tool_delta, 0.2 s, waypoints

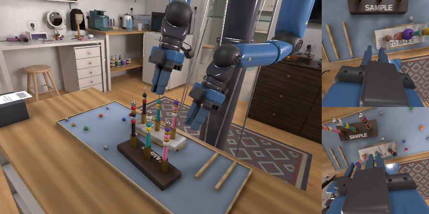R 7 222 561, -20 96 -21, -73 0 68, 11. L 121 313 521, -35 91 -21, -52 0 85, 23. Base. Camera 404, 3 45 89, 100 -7 0

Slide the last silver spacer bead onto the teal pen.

R495500512500500500498 B500500500
